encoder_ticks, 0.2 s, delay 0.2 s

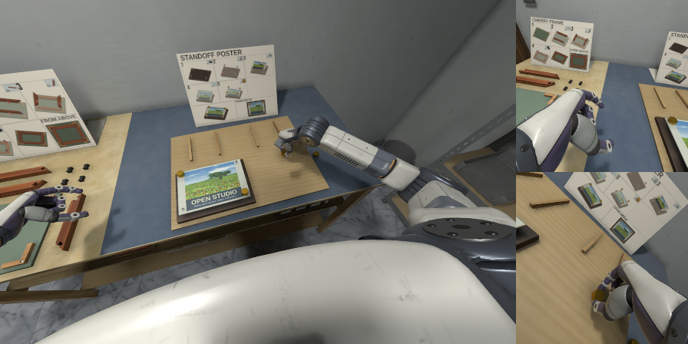R joints 32 51 -44 111 36 -67 39, 546 -246 36, 0 0 -100, 99 14 0, 10, tips 15 28 124, 16 62 126, 6 44 69, -10 40 61, -21 40 55. L joints 29 111 -63 126 9 -5 136, 428 401 150, 28 -58 -77, -90 -44 0, 38, tips 11 -9 124, 21 -88 125, 5 -36 72, -9 -34 63, -20 -35 59. Torso joints 705. Base. Head -15 56. Camera 119 -19 584, 54 -14 -83, -26 -97 0
2411,2630,1553,3310,2457,1284,2489,10,15,28,124,16,62,126,6,44,69,-10,40,61,-21,40,55,2375,3312,1331,3476,2152,1991,3596,38,11,-9,124,21,-88,125,5,-36,72,-9,-34,63,-20,-35,59,705,0,0,2048,1877,2686

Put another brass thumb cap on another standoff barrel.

2505,2573,1533,3358,2484,1164,2501,0,17,40,121,18,49,122,6,44,65,-10,41,58,-21,41,52,2375,3310,1331,3474,2152,1991,3596,37,11,-9,124,22,-87,125,5,-36,72,-9,-34,64,-20,-35,59,706,0,0,2048,1877,2686
